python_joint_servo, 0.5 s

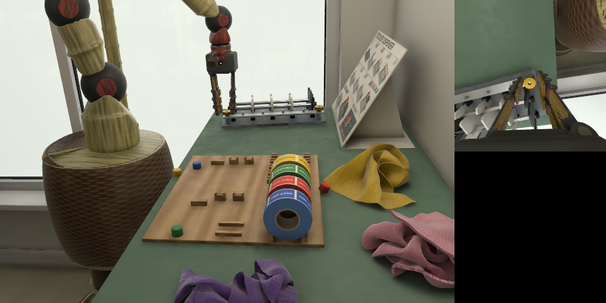R joints -36 -15 33 118 0 43 -52, 331 219 69, 0 1 -100, -100 4 0, 33. Torso joints 91. Camera 690 -1101 450, -25 90 -36, 97 24 -7
arm.servo_j([-0.624, -0.266, 0.579, 2.064, 0.006, 0.753, -0.911])
arm.gripper.move(0.033)
torso.move(0.091)

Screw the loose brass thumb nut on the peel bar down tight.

arm.servo_j([-0.632, -0.233, 0.578, 2.031, -0.005, 0.762, -0.894])
